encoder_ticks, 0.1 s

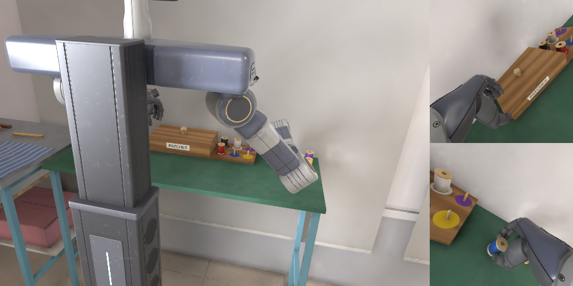R joints 57 45 -73 75 25 -50 27, 614 -336 35, 14 -2 -99, 98 -16 14, 30, tips 15 23 124, 24 67 126, 6 68 126, -10 40 66, -21 39 59. L joints 6 31 1 99 13 -89 -17, 562 212 163, 11 0 -99, -97 24 -10, 45, tips 15 -16 125, 20 -77 125, 4 -76 125, -12 -77 121, -27 -79 109. Torso joints 598. Base. Camera -645 -347 631, 89 21 -40, 24 -97 4
2699,2565,1217,2907,2328,1485,2350,30,15,23,124,24,67,126,6,68,126,-10,40,66,-21,39,59,2122,2399,2060,3176,2194,1039,1850,45,15,-16,125,20,-77,125,4,-76,125,-12,-77,121,-27,-79,109,598,0,0,2048

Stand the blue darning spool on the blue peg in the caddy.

2699,2565,1217,2907,2328,1485,2350,14,15,22,124,24,64,125,7,68,126,-10,40,65,-21,39,59,2122,2399,2060,3176,2194,1039,1850,45,15,-16,125,20,-78,125,4,-76,125,-12,-77,121,-28,-79,109,598,0,0,2048
